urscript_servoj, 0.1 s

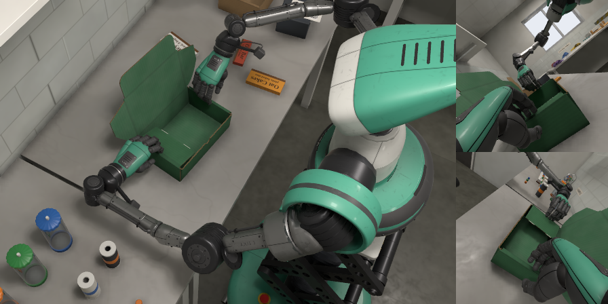R joints 75 56 -82 98 107 -56 -50, 472 -147 91, 0 1 -100, 16 99 1, 27, tips 15 27 124, 21 74 126, 4 65 124, -13 67 122, -27 69 109. L joints 48 23 -29 50 112 -94 -96, 518 115 77, -9 -63 -77, 15 76 -64, 24, tips 15 -29 124, 21 -68 126, 4 -68 125, -12 -65 122, -28 -68 109. Torso joints 285. Base. Camera 71 706 1321, 19 -48 -85, -89 -46 6
servoj([1.3171, 0.9848, -1.4336, 1.7054, 1.8655, -0.9822, -0.8721]) # right
rq_move(183) # right
set_thumb([0.015, 0.027, 0.124]) # right
set_index([0.021, 0.074, 0.126]) # right
set_middle([0.004, 0.065, 0.124]) # right
set_ring([-0.013, 0.067, 0.122]) # right
set_little([-0.027, 0.069, 0.109]) # right
servoj([0.8460, 0.4085, -0.5030, 0.8727, 1.9572, -1.6330, -1.6807]) # left
rq_move(192) # left
set_thumb([0.015, -0.029, 0.124]) # left
set_index([0.021, -0.068, 0.126]) # left
set_middle([0.004, -0.068, 0.125]) # left
set_ring([-0.012, -0.065, 0.122]) # left
set_little([-0.028, -0.068, 0.109]) # left
set_torso([0.285])
set_base([0.000, 0.000, 0.0000])

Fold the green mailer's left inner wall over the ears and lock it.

servoj([1.3126, 0.9762, -1.4426, 1.6904, 1.8582, -0.9876, -0.8754]) # right
rq_move(185) # right
set_thumb([0.015, 0.028, 0.124]) # right
set_index([0.021, 0.068, 0.126]) # right
set_middle([0.004, 0.068, 0.127]) # right
servoj([0.8517, 0.4547, -0.6095, 1.0179, 1.8663, -1.5266, -1.5759]) # left
rq_move(201) # left
set_index([0.021, -0.064, 0.125]) # left
set_middle([0.004, -0.065, 0.125]) # left
set_ring([-0.012, -0.066, 0.122]) # left
set_little([-0.027, -0.067, 0.109]) # left
set_torso([0.284])
set_base([0.000, 0.000, -0.0006])
